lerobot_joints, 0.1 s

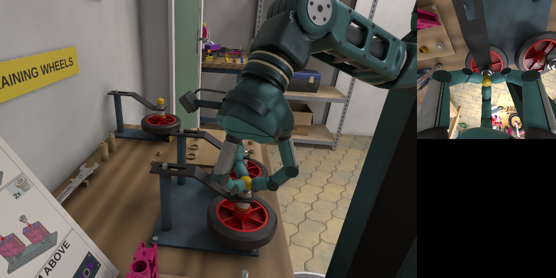R joints 13 -6 117 18 -74 153, 397 -37 95, 0 0 -100, -97 -26 0, 15, tips 0 -16 136, 14 8 135, -13 7 136. Torso joints 835. Base. Camera 615 217 329, -46 -78 -43, -87 49 4
{"j1.pos": 12.6, "j2.pos": -6.4, "j3.pos": 116.5, "j4.pos": 18.0, "j5.pos": -74.3, "j6.pos": 153.3, "grip.pos": 10, "thumb_x.pos": 0.0, "thumb_y.pos": -15.8, "thumb_z.pos": 135.7, "index_x.pos": 14.0, "index_y.pos": 8.1, "index_z.pos": 135.2, "middle_x.pos": -12.9, "middle_y.pos": 7.5, "middle_z.pos": 136.1, "t1.pos": 835.1, "forward.pos": 0.0, "left.pos": 0.0, "turn_left.pos": 0.0}

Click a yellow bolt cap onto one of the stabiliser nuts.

{"j1.pos": 12.6, "j2.pos": -6.4, "j3.pos": 116.5, "j4.pos": 18.0, "j5.pos": -74.3, "j6.pos": 153.3, "grip.pos": 0, "thumb_x.pos": 0.0, "thumb_y.pos": -12.4, "thumb_z.pos": 133.3, "index_x.pos": 10.4, "index_y.pos": 4.5, "index_z.pos": 132.9, "middle_x.pos": -9.1, "middle_y.pos": 4.3, "middle_z.pos": 133.5, "t1.pos": 835.1, "forward.pos": 0.2, "left.pos": 0.0, "turn_left.pos": 0.0}
